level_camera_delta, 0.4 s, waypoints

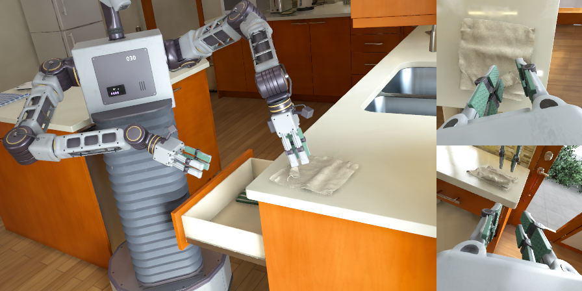R -139 577 1213, 85 38 -37, -40 0 -91, 40. L 154 551 1137, 25 97 -7, -26 0 -97, 36. Camera 1546, -6 39 92, 99 14 0

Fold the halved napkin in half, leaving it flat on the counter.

R500500500 L493502500499486503497
